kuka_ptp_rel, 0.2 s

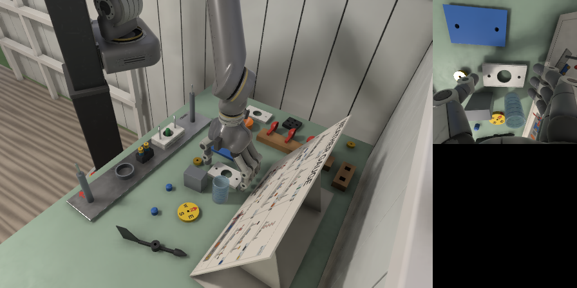R joints 53 46 -31 103 24 46 -56, 187 -536 38, 1 -2 -100, 50 -86 2, 109, tips 0 -68 176, 30 65 178, 0 65 178, -30 66 178. Torso joints 759. Base. Camera -125 -1028 665, 36 64 -68, 89 -45 4

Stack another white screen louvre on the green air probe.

PTP_REL {A1 0.59, A2 0.97, A3 0.69, A4 -0.14, A5 0.92, A6 -1.03, A7 -0.27}
GRIP(103.8)
SET_thumb({thumb_x 0.0, thumb_y 6.0, thumb_z 0.2})
SET_index({index_x 0.0, index_y -4.3, index_z 0.0})
SET_middle({middle_x 0.0, middle_y -4.0, middle_z 0.2})
SET_ring({ring_x 0.0, ring_y -3.3, ring_z 0.0})
